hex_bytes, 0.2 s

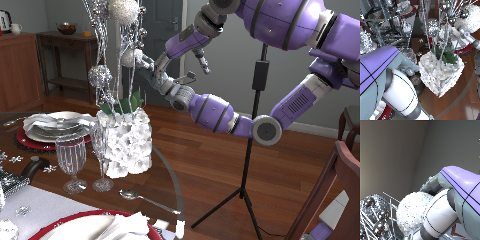R -143 179 919, -65 -56 -52, -49 -23 84, 70, tips 15 6 125, 21 90 126, 4 90 125, -12 86 122. L 17 180 722, 11 90 43, 99 -14 2, 96, tips 15 12 123, 21 -106 124, 4 -106 125, -13 -107 122. Camera 541, 2 40 92, 100 -4 0

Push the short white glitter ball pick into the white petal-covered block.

7EA7E980D8157FE7EE696800800800800800800800800800800800800800800800800800800000800800800800800800800800800800800800
